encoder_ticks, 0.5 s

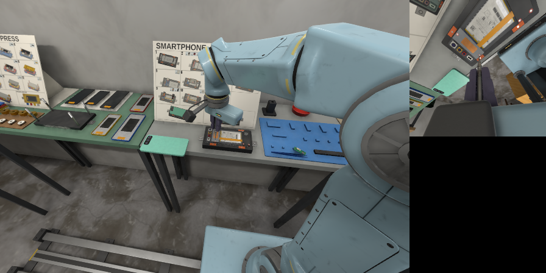R joints -20 5 15 103 -27 86 42, 386 214 99, 1 -1 -100, -52 -85 0, 7. Torso joints 258. Base. Head 8 46. Camera 19 196 427, 69 10 -72, 14 -99 0
1820,2100,2215,3221,1740,3027,2523,7,258,0,0,2048,2140,2571

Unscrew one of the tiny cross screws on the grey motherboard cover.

1852,2096,2248,3235,1750,3012,1886,0,258,0,0,2048,2139,2571
